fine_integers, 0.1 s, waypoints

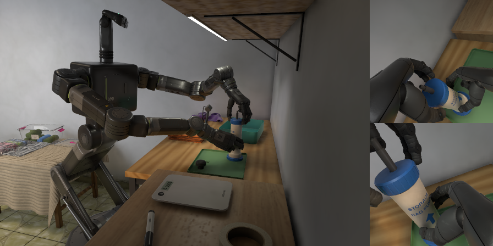R 624 200 76, 9 82 -56, 99 -11 0, 41, tips 15 17 124, 24 73 125, 6 72 125, -10 43 56, -22 42 51. L 623 209 186, 0 -2 -100, -97 25 0, 63, tips 16 -8 125, 24 -85 125, 6 -86 125, -9 -40 63, -22 -40 57. Base. Camera 1055 -818 437, -55 80 -24, 82 57 1
62409,19978,7630,-17376,-15532,-9224,4104,1473,1676,12432,2393,7321,12501,584,7240,12532,-992,4315,5582,-2169,4153,5132,62320,20918,18641,19198,-24734,207,6259,1552,-785,12456,2424,-8537,12546,645,-8551,12542,-937,-3950,6290,-2167,-4011,5738,0,0,0

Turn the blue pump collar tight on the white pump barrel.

62456,19954,7579,-17310,-15496,-9174,2616,1709,4991,11527,2138,5553,12020,544,5766,12052,-1024,4260,5595,-2070,3980,5312,62323,20901,18661,25212,-18609,240,6148,1452,-885,12456,2324,-8437,12546,645,-8451,12542,-1037,-4050,6590,-2067,-3911,5938,18,53,2
